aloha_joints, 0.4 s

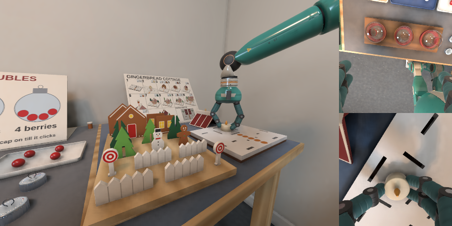R joints 94 115 -81 112 -78 70 -13, 401 -481 43, -1 0 -100, -85 -53 1, 28, tips 0 -22 145, 12 23 146, -12 22 146. L joints 127 104 -57 120 -55 113 -35, 355 323 296, 0 0 -100, 0 -100 0, 126, tips 0 75 145, 12 -74 147, -12 -74 147. Torso joints 350. Base. Head -34 10. Camera 168 -52 168, 81 -55 -18, -56 -83 0
[2.222, 1.808, -0.992, 2.089, -0.956, 1.978, -0.611, 1.00, 0.000, 0.075, 0.145, 0.012, -0.074, 0.147, -0.012, -0.074, 0.147, 1.635, 2.008, -1.407, 1.963, -1.363, 1.219, -0.229, 0.22, 0.000, -0.022, 0.145, 0.012, 0.023, 0.146, -0.012, 0.022, 0.146, 0.350, 0.000, 0.000, 0.000, -0.598, 0.177]

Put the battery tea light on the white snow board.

[2.222, 1.808, -0.992, 2.089, -0.956, 1.978, -0.611, 1.00, 0.000, 0.075, 0.145, 0.012, -0.074, 0.147, -0.012, -0.074, 0.147, 1.626, 2.002, -1.412, 1.962, -1.370, 1.206, -0.226, 0.10, 0.000, 0.006, 0.131, 0.012, 0.000, 0.138, -0.012, 0.000, 0.137, 0.350, 0.000, 0.000, 0.000, -0.600, 0.179]
